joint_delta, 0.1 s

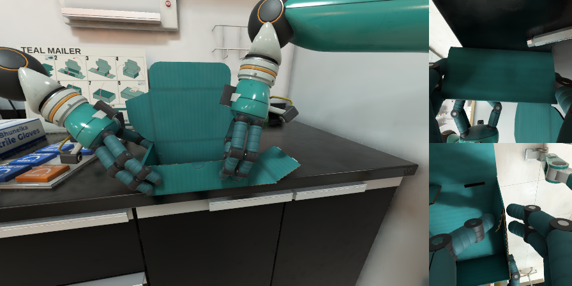R joints 82 43 -62 91 95 -84 -121, 465 -47 37, -15 27 -95, -99 -6 13, 14, tips 0 -15 144, 12 15 145, -12 16 146. L joints 59 57 -48 96 106 -56 -139, 501 93 32, 8 -74 -67, 99 11 -1, 107, tips 0 62 146, 12 -62 147, -12 -62 147. Torso joints 471. Base. Head -3 20. Camera 201 -5 182, 94 -5 -34, -6 -100 0

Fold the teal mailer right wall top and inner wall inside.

R498506501511493507523507t500495501i500505501m500504501 L499500500501499501500485t500473502i500521502m500525502
